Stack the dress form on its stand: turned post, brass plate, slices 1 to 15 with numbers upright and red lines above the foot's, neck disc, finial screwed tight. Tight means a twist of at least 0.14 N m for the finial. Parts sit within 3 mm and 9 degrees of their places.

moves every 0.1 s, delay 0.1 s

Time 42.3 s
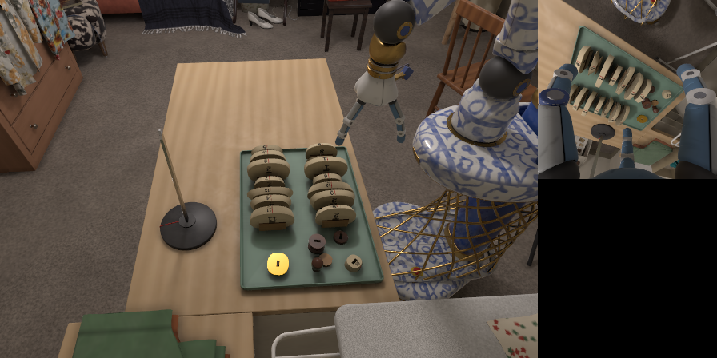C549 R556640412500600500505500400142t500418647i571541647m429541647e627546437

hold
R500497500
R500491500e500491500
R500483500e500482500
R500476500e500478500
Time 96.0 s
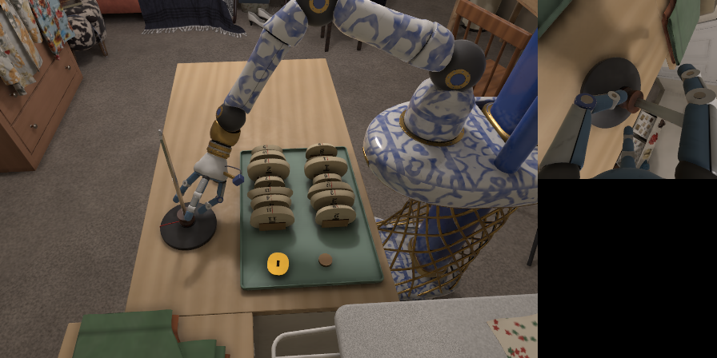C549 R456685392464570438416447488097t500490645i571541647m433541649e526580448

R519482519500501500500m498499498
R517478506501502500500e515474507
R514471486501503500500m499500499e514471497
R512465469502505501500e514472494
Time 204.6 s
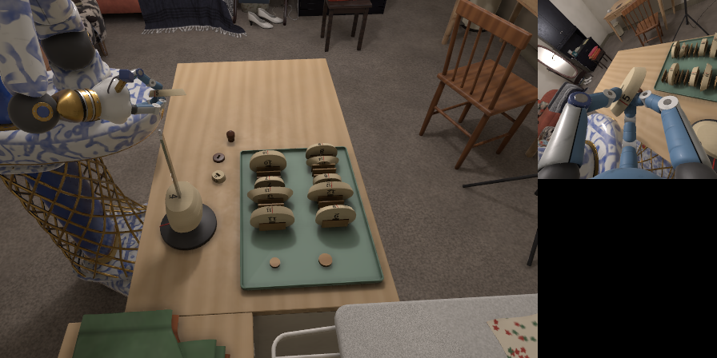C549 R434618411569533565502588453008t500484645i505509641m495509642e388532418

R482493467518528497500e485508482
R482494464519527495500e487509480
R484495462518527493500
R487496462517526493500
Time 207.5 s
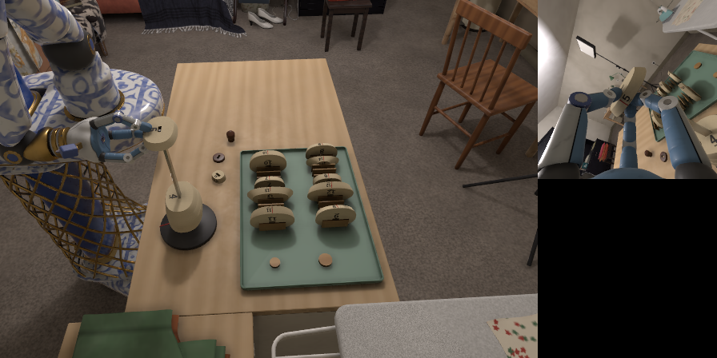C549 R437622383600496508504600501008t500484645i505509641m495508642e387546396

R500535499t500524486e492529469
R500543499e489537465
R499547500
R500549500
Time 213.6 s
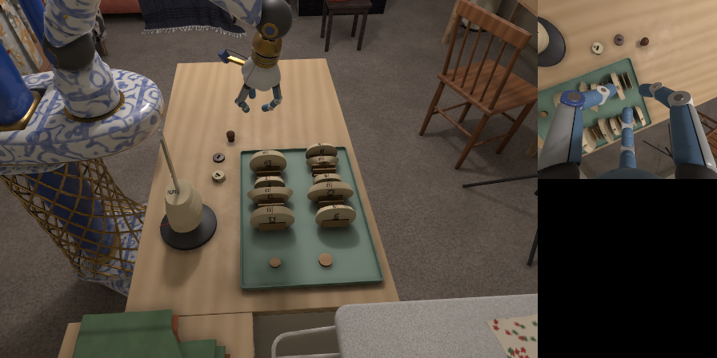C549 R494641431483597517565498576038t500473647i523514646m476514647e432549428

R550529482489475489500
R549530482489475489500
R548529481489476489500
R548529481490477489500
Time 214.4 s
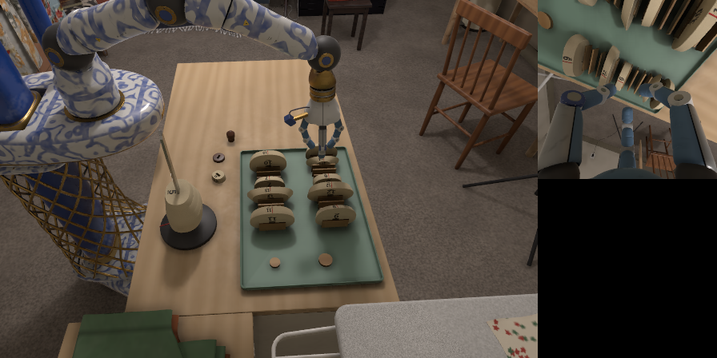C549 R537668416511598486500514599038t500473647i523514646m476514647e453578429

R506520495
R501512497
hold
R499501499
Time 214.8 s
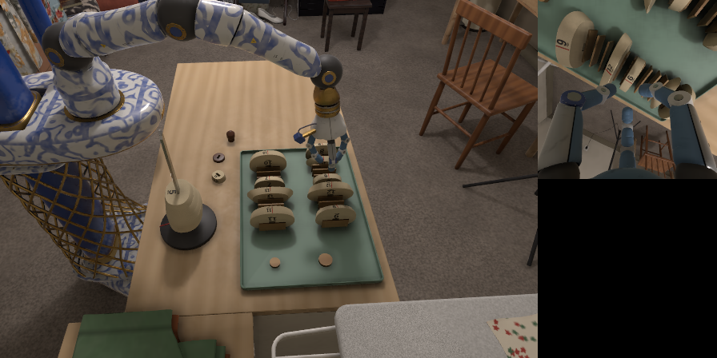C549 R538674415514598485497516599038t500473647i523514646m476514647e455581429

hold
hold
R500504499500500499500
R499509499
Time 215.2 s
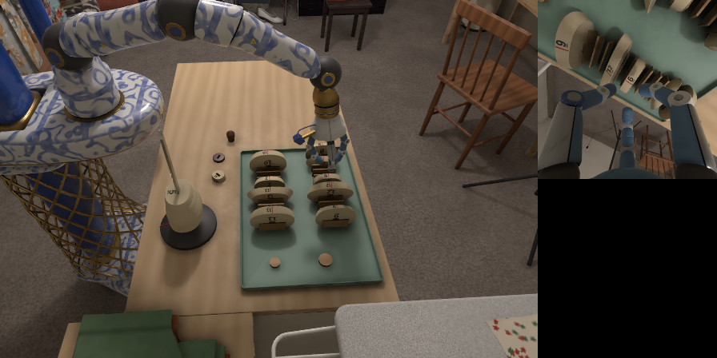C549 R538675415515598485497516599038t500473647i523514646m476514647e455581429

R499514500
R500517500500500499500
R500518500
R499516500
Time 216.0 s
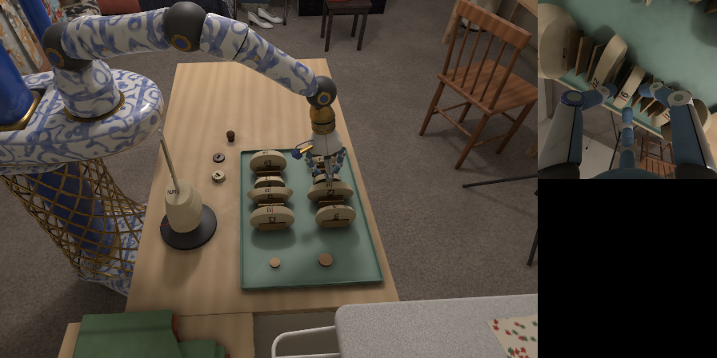C549 R538687415515598485498516599037t500474646i523514646m476514647e457588429

Rt500499500
Rt500498500
hold
hold
Rt500501501i498498500m503498500
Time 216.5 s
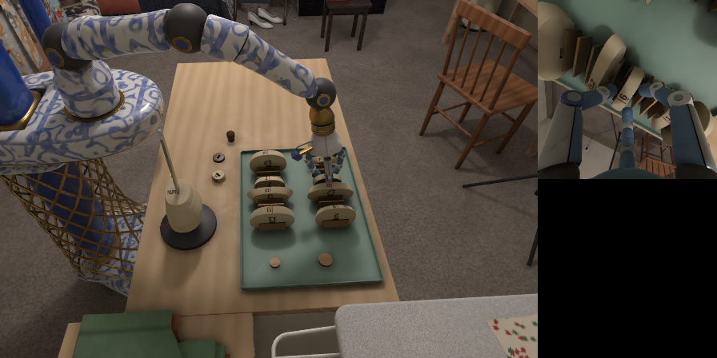C549 R538688415515598484497516599037t500474646i523514646m477514647e457588429

Rt500507501i493496500m507496500
Rt500503500i497498499m504498499
Rt500513494i483490492m517490492
Rt500524487i471483481m530483481
Rt500531481i465479471m536479471
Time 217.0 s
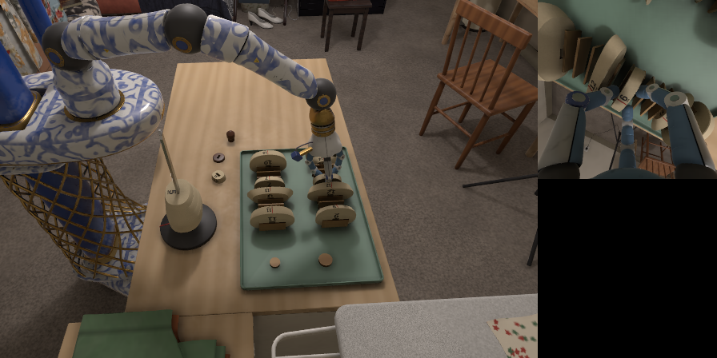C549 R538688415515598485498516599019t500481645i514509644m486509644e457588429

R500499500t500529483i473481476m527481476
R500495500i477482479
R500488499m523481478
R499477499i476481478
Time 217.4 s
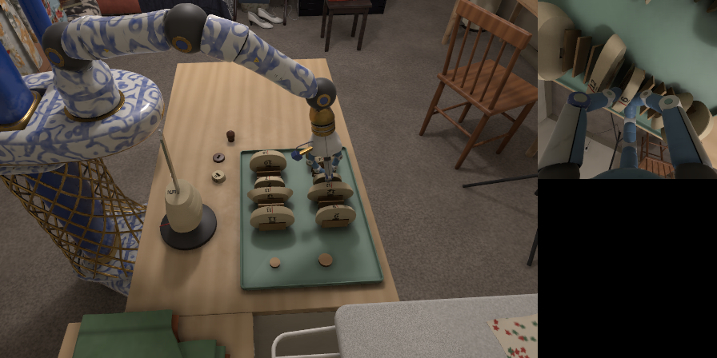C549 R538686415516598485497516599008t500483644i505508641m495509641e456587429

R499466499500502500500
R496461499502507502500m523481478
R492461498504513504500
R486466497507520506500
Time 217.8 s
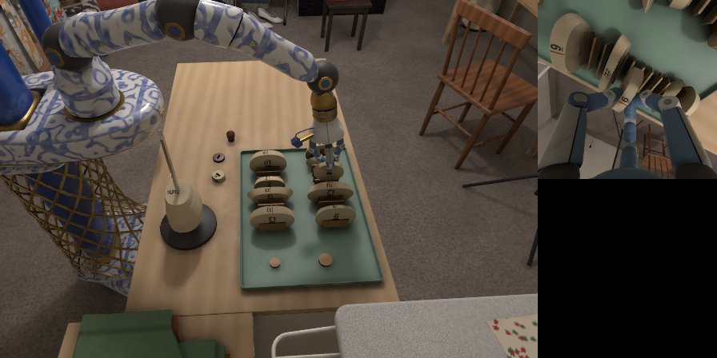C549 R536670414512598486507513599008t500483644i505508641m495508641e453578429

R482470496509527508500
R480474496510531509500
R480476496510532510500
R479476495510532510500
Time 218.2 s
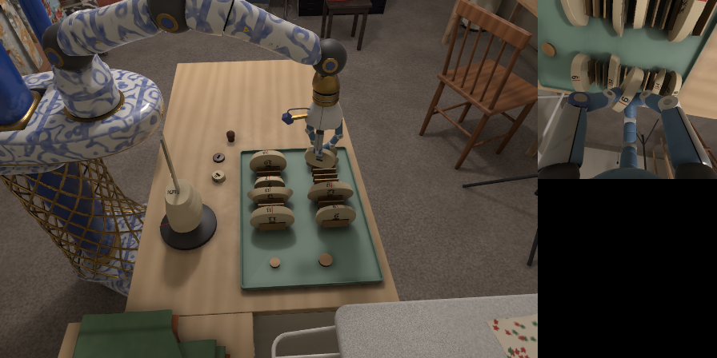C549 R529659413499600496543504590008t500483644i505508641m495508641e452576427

R479477495511532510500
R479477495511532510500
R478477494511532510500
R478477495511532510500
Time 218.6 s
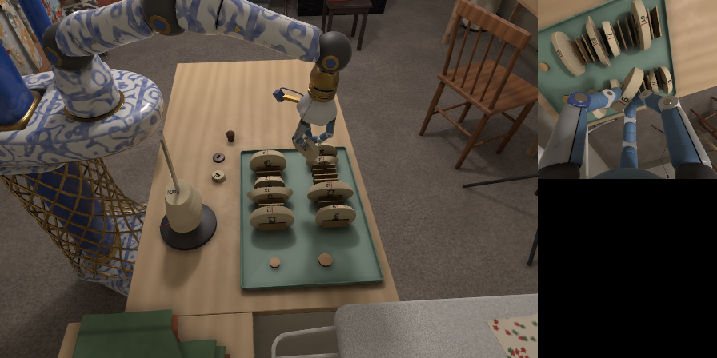C549 R519648411487598517583501556008t500483644i505508641m495508641e449574421

R477477495511532510500
R477478494512532510500
R476478493512532510500
R476478493513531509500
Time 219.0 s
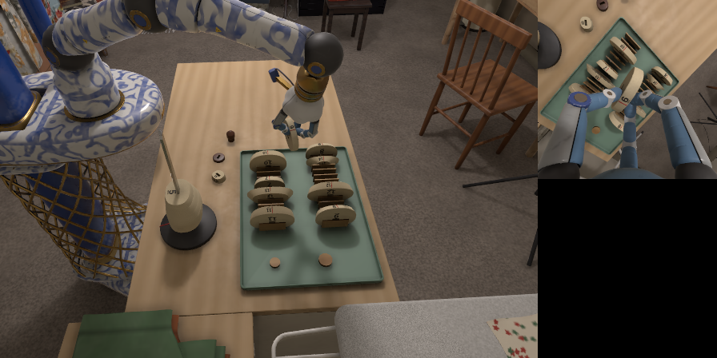C549 R510640410487592536598507518008t500483644i505508641m495508641e442568414

R476478494513531509500
R475479494514531510500
R475480494514531510500
R475480493514530509500
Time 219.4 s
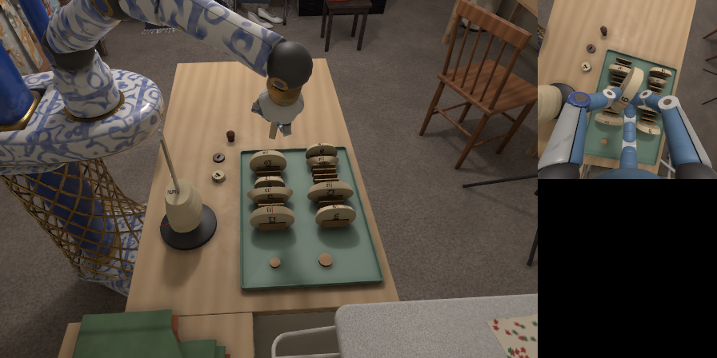C549 R499629408499581559592523469008t500483644i505508641m495508641e430558409

R474480493515530508500
R473480492516530508500
R472481492517530508500
R471482492517530507500
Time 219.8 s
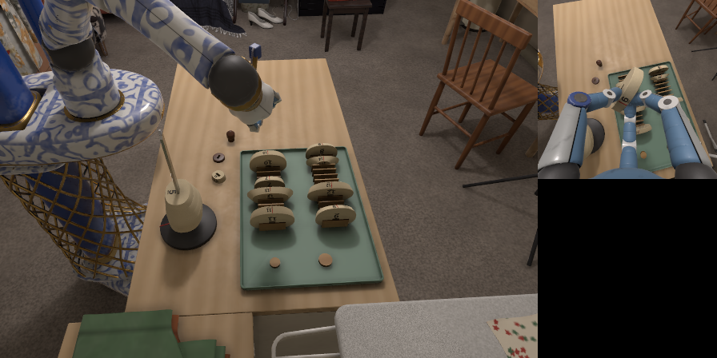C549 R488620405521567571567543440008t500484644i505508641m495508641e415548407

R470483492517529507500
R469483491518529506500
R468485490519528505500
R466487490520527504500
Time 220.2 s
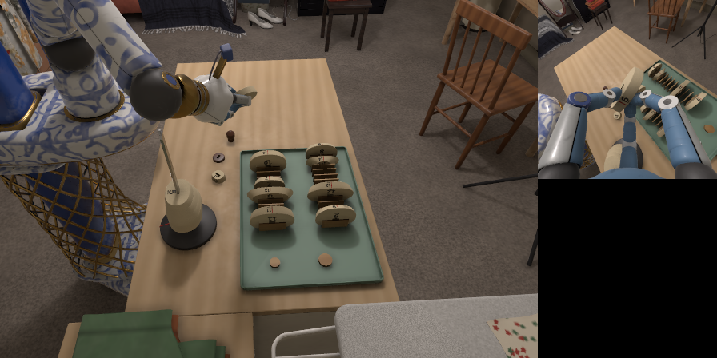C549 R475612401548551571533565431008t500484644i505508641m495508641e401539411

R465488490520527503500
R463490488521526502500
R460492487522525501500
R456496484522525499500e475495502
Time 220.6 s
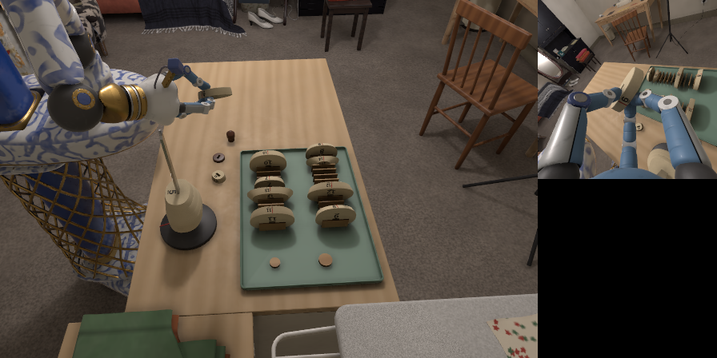C549 R460607396574532559505585448008t500484644i505508641m495508641e390534415

R453499482523524498500e476499496
R450504480523521497500
R449508478522519496500
R452512478520517496500
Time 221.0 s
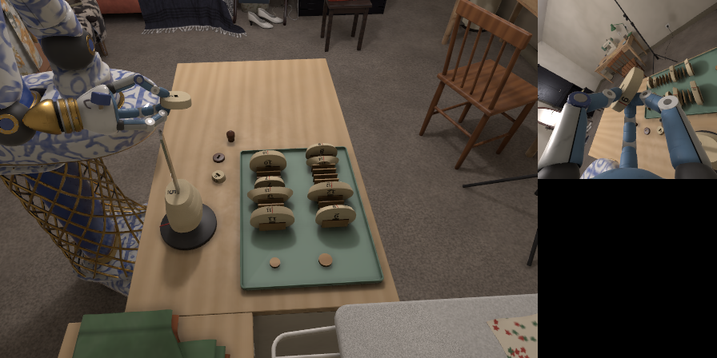C549 R441607388591514540496597476008t500484644i505508641m495508641e380535411

R460514480517513496500
R481512487512508497500
R502510495508505498500
R518507502
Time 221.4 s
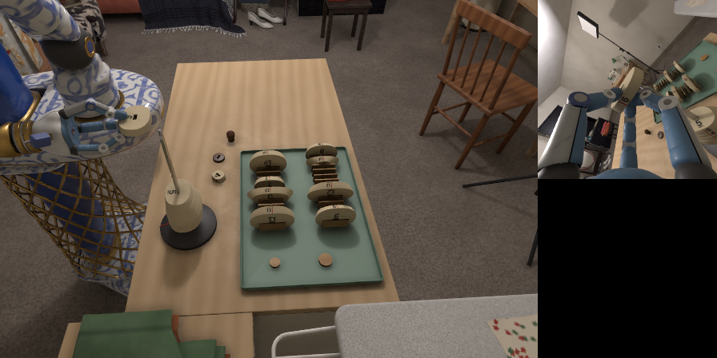C549 R429613380597501523499600500008t500484644i505508641m495508641e375540403

R524504505
R519502505
R511501503
R504500501
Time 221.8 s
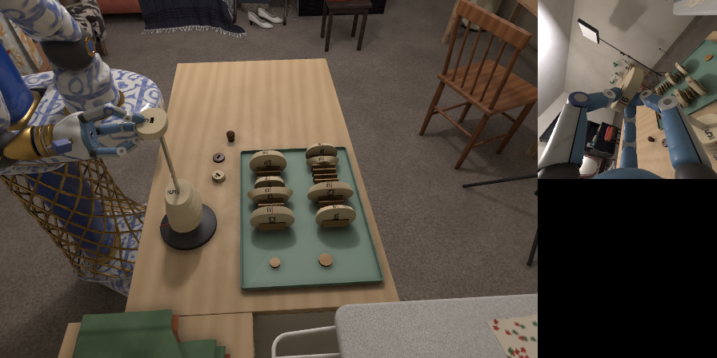C549 R437614382597500523500600501008t500484644i505508641m495508641e378540403

hold
hold
R500501500500500499500
R501503500501499498500
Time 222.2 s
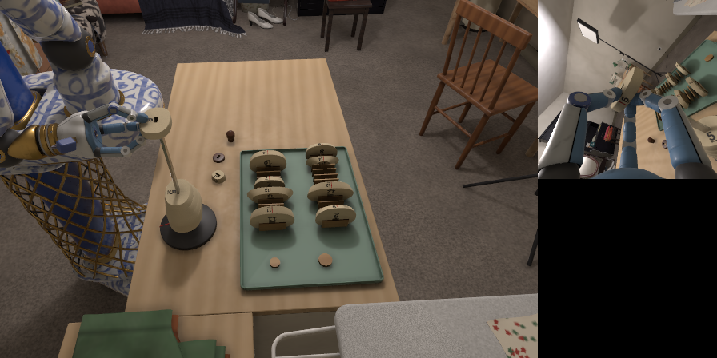C549 R437614382597500523500600500008t500484644i505508641m495508641e379540402

R501506500
R501508500501499499500
R501508501501499499500
R501508501
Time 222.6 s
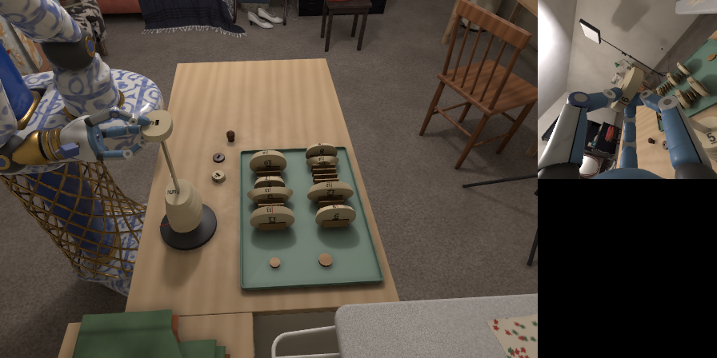C549 R438617382597498524502600502008t500484644i505508641m495508641e379543398

R500506500
R500504500
hold
hold
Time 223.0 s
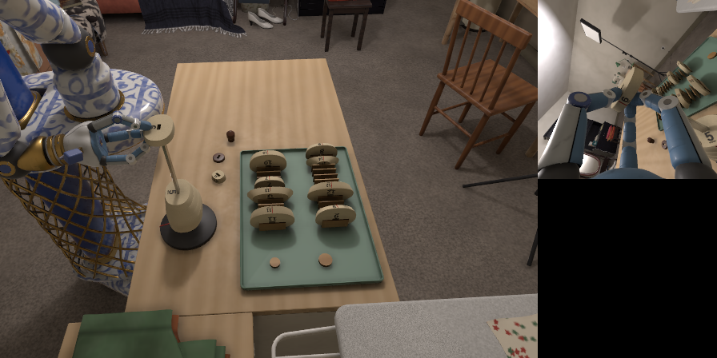C549 R438619382597497525502600502008t500484644i505508641m495508641e379545397

hold
R500503500
R500508500
R500518499500500499500
R500530499e496524476
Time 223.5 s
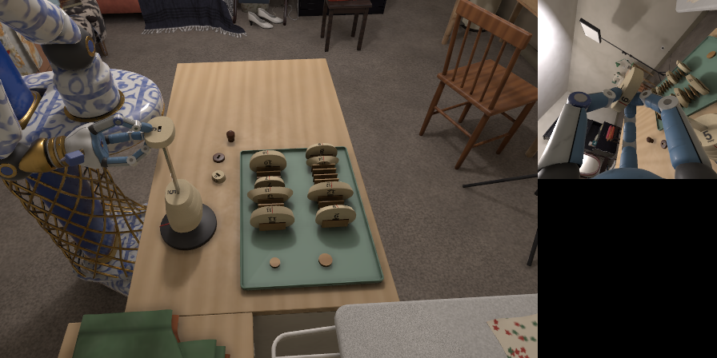C549 R438623382597497525503600502008t500484644i505508641m495508641e379548393

R500542500
R500549500
R500553500500500501500
R500552500
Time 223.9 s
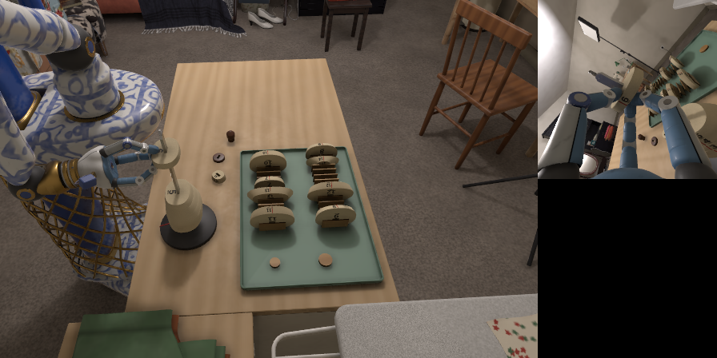C549 R438640382597496525504600502008t500484644i505508641m494508642e378565379

R500543500
R500532501
R500520501
R500509500
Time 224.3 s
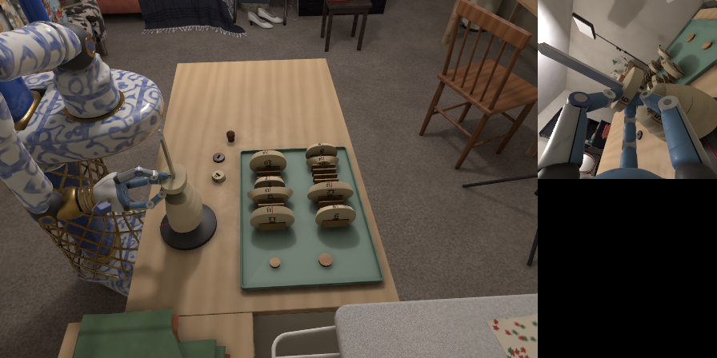C549 R438658382597496525503600502008t500484644i505508641m494508642e378579372

hold
R500500500
hold
hold
Rt500514493i487490490m513490490
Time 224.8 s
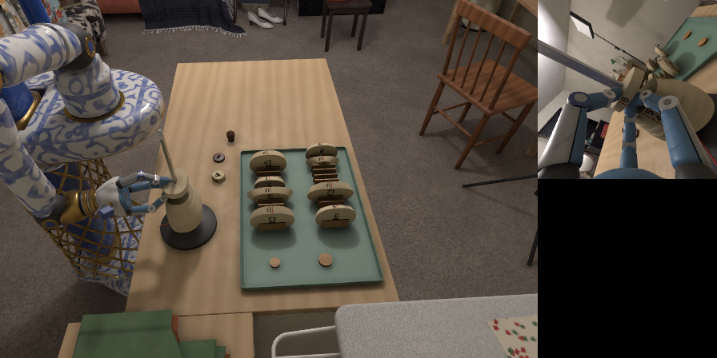C549 R438659382597497525503600502008t500484644i505508641m494508642e378580372

Rt500501500i499500500m501500500
Rt500499500i501500500m499500500
R501500500t500499500i501500500m499501500
Rt500499499i502500499m498500499
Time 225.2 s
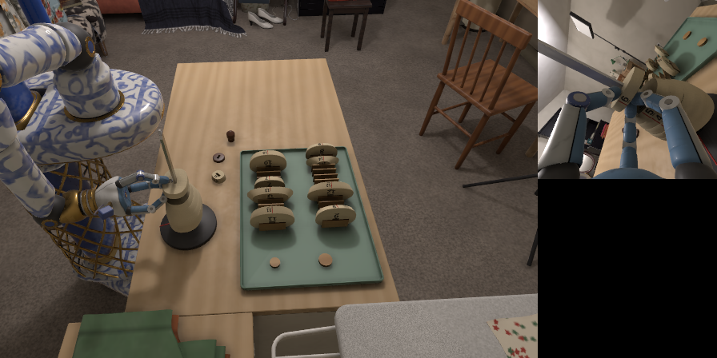C549 R437659382597497525503600502012t500481645i506510642m493510642e378580372

Rt500498499i502501500m498500500
Ri503501500m498500500
hold
R499500500
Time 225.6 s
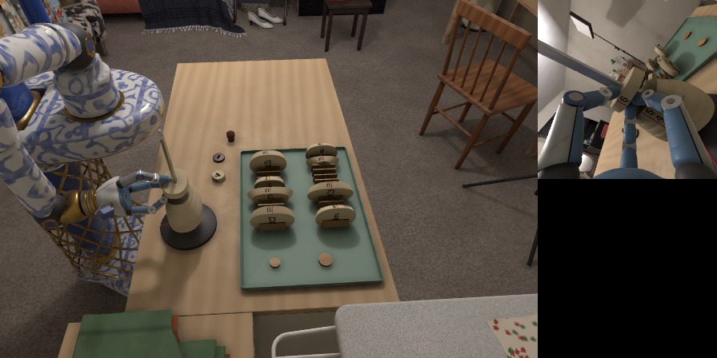C549 R438659382597497525503600502016t500478644i508510642m491510642e378580372

R497500499i502500501
R493500498i501500500
R488500497i500499500
R484499495499499500500i499500500
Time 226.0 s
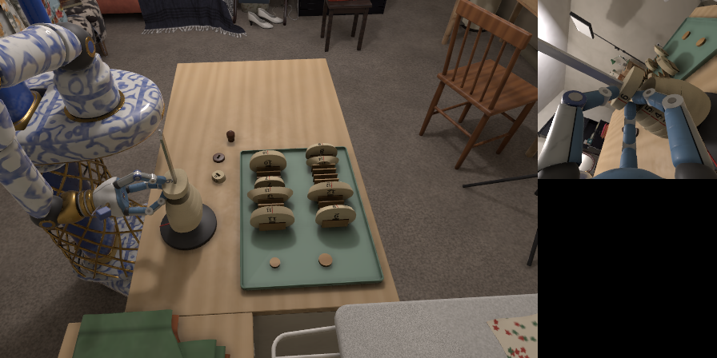C549 R435659381597497525502600502017t500478644i510511642m491510642e377580372

R481499492498498500500t500500501i502501501m497501501
R485498485494494500500i505501502m494501502
R494497477488488501500t500499501i508501503m492502503
R505496472482483502500t500498501i508501503m492501503
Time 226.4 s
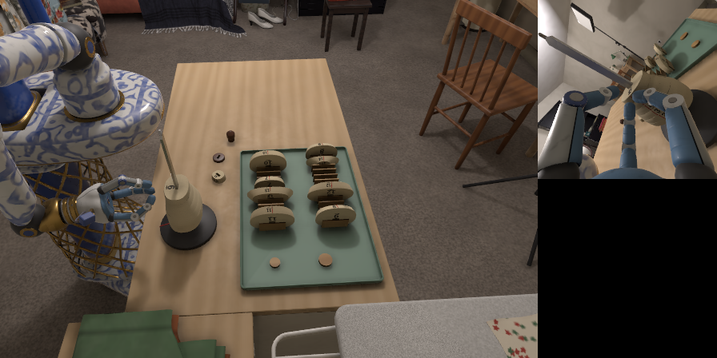C549 R429658374593502538502599489023t500478645i515511644m485511644e376579372

R514495469478479502500t500498501i507501502m494501502
R518495470476478500500t500498501i505501502m496500502
R520495472476477499500
R521496476477476498500
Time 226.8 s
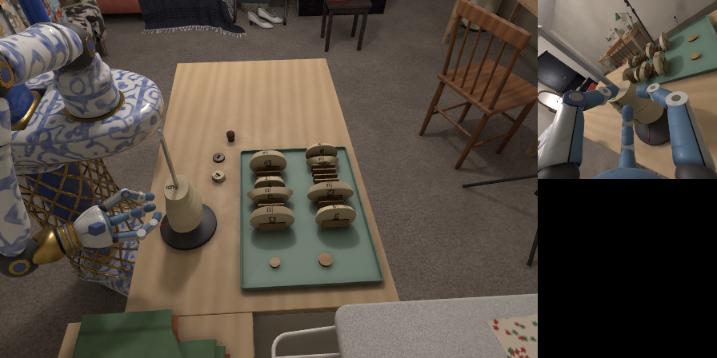C549 R435657363577518561510591461031t500476646i520512646m480512646e386580372

R521496480477476497500m499500500
R521497485478476496500
R521498489478475495500
R521499493480474495500
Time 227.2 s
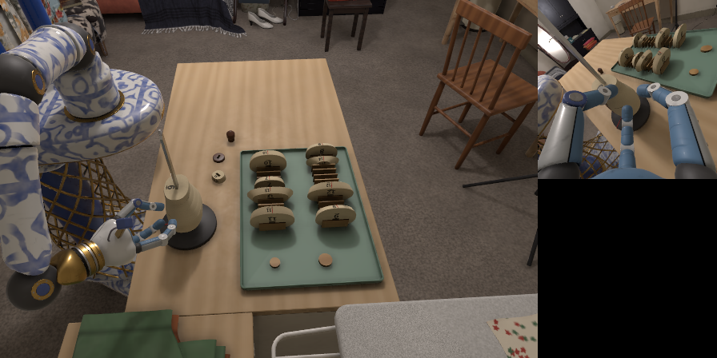C549 R443656356552538576534573441032t500476646i521512647m479512646e397585373

R522499497481473494500
R522500501481473493500
R522500504482473492500
R522501508483472492500
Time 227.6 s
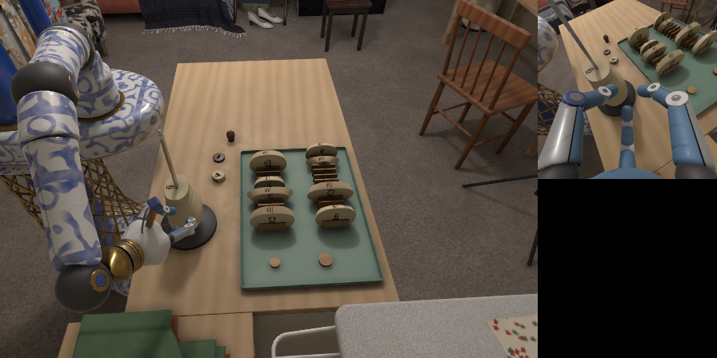C549 R453657356521559578569548446032t500476646i521512647m479512646e409588375

R521502511484472492500
R521502513485471492500
R521502516486471492500
R522502519486470491500
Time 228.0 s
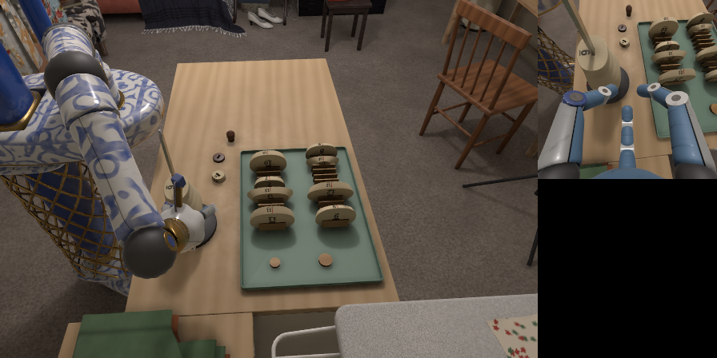C549 R460658361499572569590530469032t500476646i521512647m479512646e420585382

R521503521487470491500
R521503523488470491500
R522504525488469491500
R521504526489470491500
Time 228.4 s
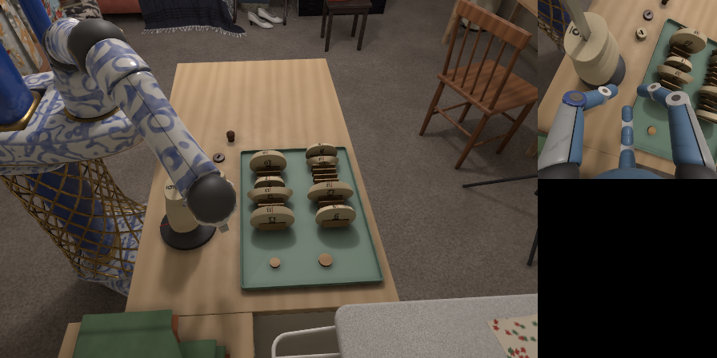C549 R470661371481586548598513516032t500476646i521512647m479512646e429575393

R521504527489470491500
R521504529490469491500
R520504530490469492500
R520505531490469492500
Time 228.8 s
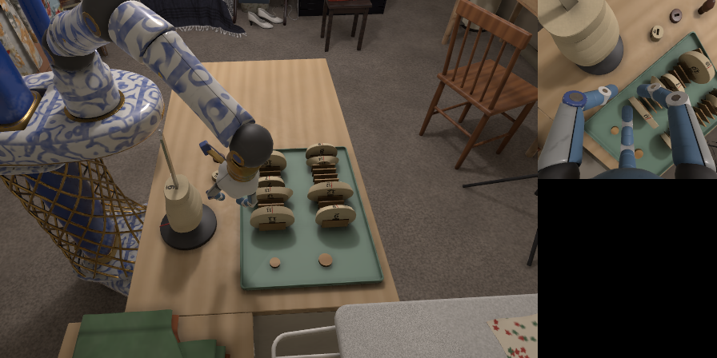C549 R478663382476593527585507553032t500476646i521512647m479512646e434566405

R520505532491469491500
R520505532492468491500
R520505532492468492500
R520506533492468492500
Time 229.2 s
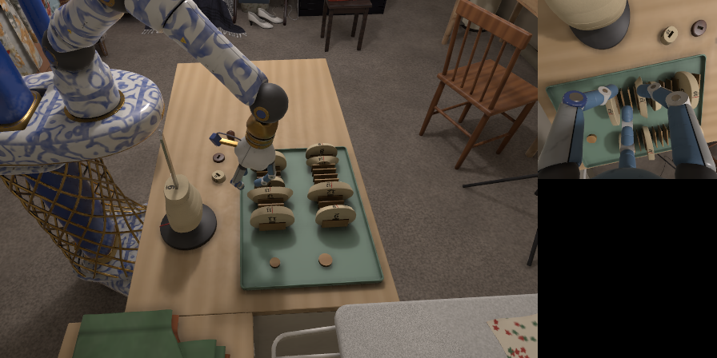C549 R488666397482598501545507589032t500476646i521512647m479512646e436558417

R520506534492469491500
R518507532493470491500
R517509530494472493500
R513513524495478494500
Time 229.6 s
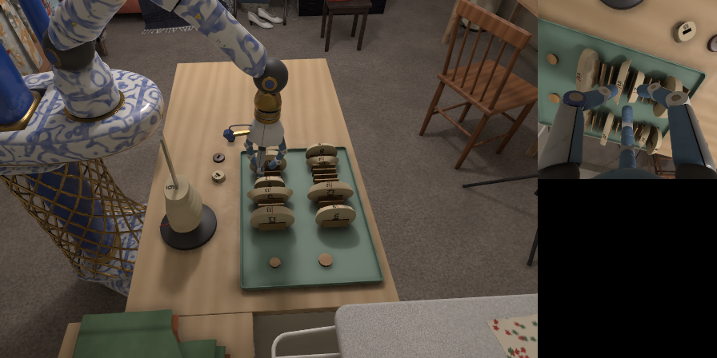C549 R496670410496599487504513599032t500476646i521512647m479512646e437555426

R508518515496487496500
R504517507498493498500
R502513503
R500506500
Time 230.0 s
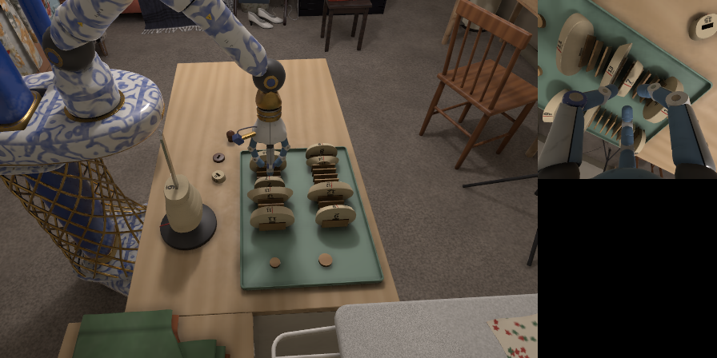C549 R498676413500599484495516599032t500476646i521512647m479512646e440557429

R499502500
hold
hold
hold
R500504500500500499500
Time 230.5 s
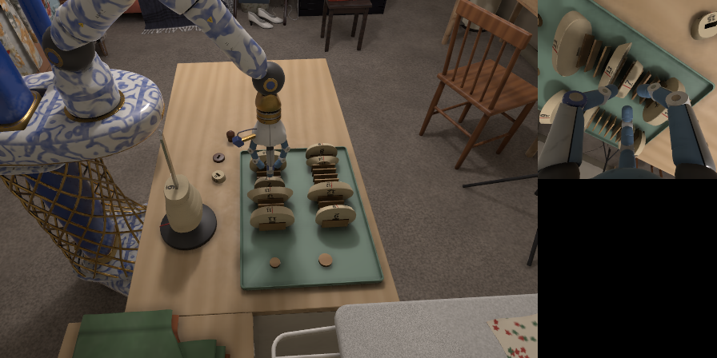C549 R498677413500599484495516599032t500476646i521512647m479512646e440557429

R500508500
R500513500499501499500
R500517500499501499500
R500517500
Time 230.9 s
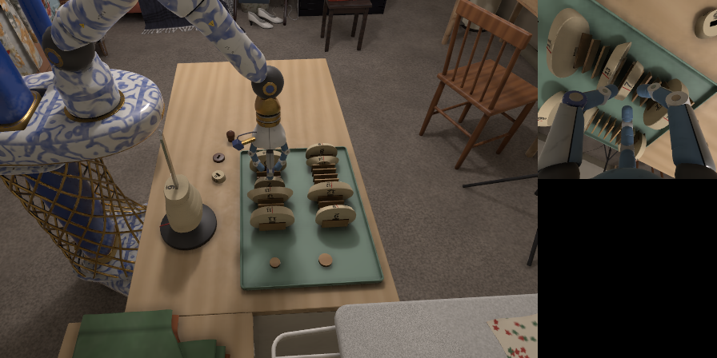C549 R498681413501599483496517599032t500476646i521512647m479512646e443560429

R499514499
R500510499
R500507500
hold
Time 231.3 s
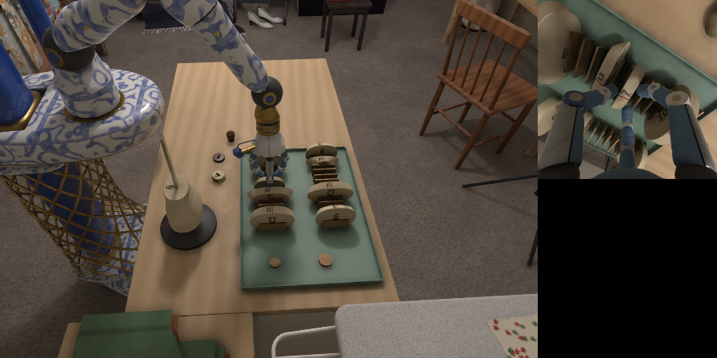C549 R498687413501599483496517599032t500476646i521512647m479512646e445563429

hold
hold
Rt500505500i496497500m504498500
hold
Rt500505500i496497500m504498500
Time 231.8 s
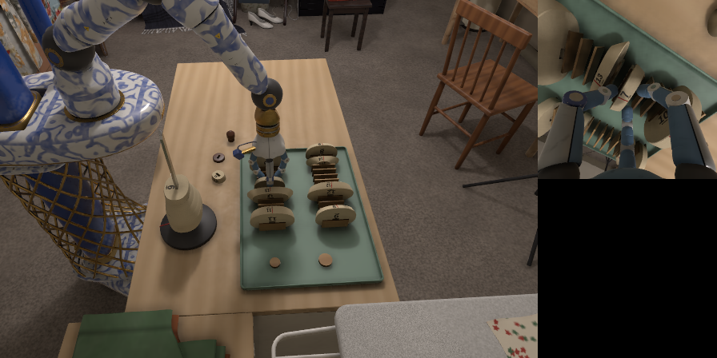C549 R498687413502599483496517599028t500478647i519511647m480511647e445563429

Rt500499500i495497500m504497500
Rt500506498i493496497m507496497
Rt500518491i478487486m521488487
Rt500529483i468481474m532481475
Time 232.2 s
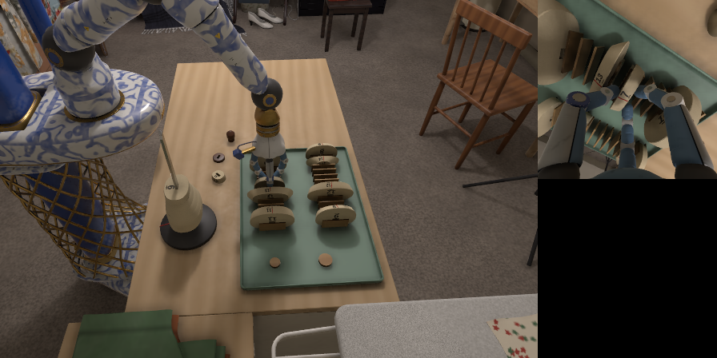C549 R498687413502599483496517599021t500480647i515509646m485509646e445563429

Rt500530481i469480472m531480473
R500497500t500530481i479481480m523482478
R500493500t500528483i477482479m522482480
R499484499t500527484m522482480
